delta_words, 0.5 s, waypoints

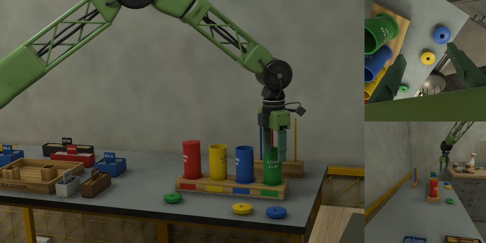R 246 506 1580, 0 100 0, 33 0 -94, 78. Base. Camera 675, -1 24 97, 100 5 0

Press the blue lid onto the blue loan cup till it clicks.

R left 6 down 103 near 57 tipaway 0 B500500500
